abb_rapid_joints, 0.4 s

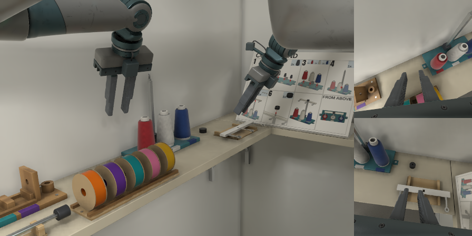R joints 84 63 -123 125 25 -48 80, 556 -323 100, 54 12 -84, 21 -98 0, 25. L joints 69 37 -87 124 44 -88 82, 580 124 176, 45 -4 -89, -9 -100 0, 32. Torso joints 819. Base. Camera -198 538 365, 76 -60 -25, -62 -78 -4
T_ROB_R: MoveAbsJ [84.3,63.2,-123.5,124.6,24.8,-48.1,80.4], vmax, fine, tool0;
T_ROB_R: g_MoveTo 25.3;
T_ROB_L: MoveAbsJ [69.4,36.8,-86.8,124.4,44.4,-87.8,82.0], vmax, fine, tool0;
T_ROB_L: g_MoveTo 32.3;
Set_torso [819.4];
Set_base [0.0,0.0,0.0];

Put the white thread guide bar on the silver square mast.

T_ROB_R: MoveAbsJ [84.4,65.3,-124.0,118.1,38.6,-43.1,67.0], vmax, fine, tool0;
T_ROB_L: MoveAbsJ [69.0,36.2,-86.9,124.0,43.9,-88.9,83.8], vmax, fine, tool0;
Set_torso [818.5];
Set_base [0.0,-0.1,0.0];
